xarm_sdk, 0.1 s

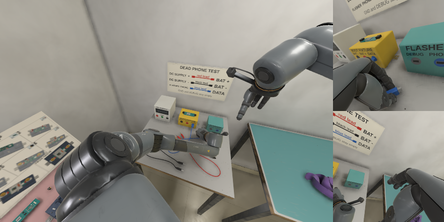R 558 87 424, 0 0 -100, 100 0 0, 96, tips 17 -13 122, 29 106 123, 6 107 125, -18 107 121. L 649 233 19, 29 1 -96, -29 -95 -10, 7, tips 17 -33 124, 24 -57 125, 6 -58 125, -13 -40 66. Base. Head 46 41. Camera 108 61 698, 53 55 -65, 72 -69 0
right.set_servo_cartesian([558.0, 87.3, 424.2, 180.0, 0.0, 90.0])
right.set_gripper_position(850)
right.move_thumb(16.8, -12.7, 121.9)
right.move_index(29.1, 106.0, 123.5)
right.move_middle(5.6, 107.0, 124.6)
right.move_ring(-18.0, 106.8, 121.1)
left.set_servo_cartesian([649.4, 233.1, 18.8, -174.3, -16.1, -18.4])
left.set_gripper_position(63)
left.move_thumb(17.0, -33.4, 123.7)
left.move_index(24.3, -56.5, 124.8)
left.move_middle(5.6, -57.6, 124.6)
left.move_ring(-13.1, -40.5, 66.3)
base.move(0.0, 0.0, 0.0)
head.move(46.1, 40.6)

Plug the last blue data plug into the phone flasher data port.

right.set_servo_cartesian([558.5, 87.4, 424.0, 180.0, 0.0, 90.0])
left.set_servo_cartesian([649.5, 233.2, 19.5, -174.4, -16.1, -18.3])
left.set_gripper_position(0)
left.move_thumb(18.0, -49.4, 117.7)
left.move_index(23.3, -48.5, 121.8)
left.move_middle(5.6, -50.6, 121.6)
left.move_ring(-13.1, -40.5, 63.3)
